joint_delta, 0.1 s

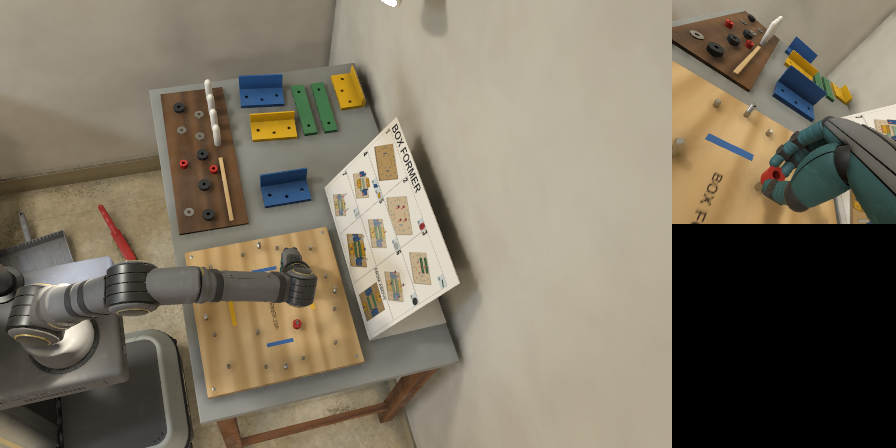R joints 17 45 13 69 32 69 -91, 561 35 60, -10 7 -99, 30 95 3, 12, tips 13 27 104, 20 52 105, 5 52 104. Torso joints 433. Base. Camera 406 -526 1375, 20 44 -88, 96 -26 9

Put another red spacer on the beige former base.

R494504490507512492486488t501510497i500494498m500494497 B500500500
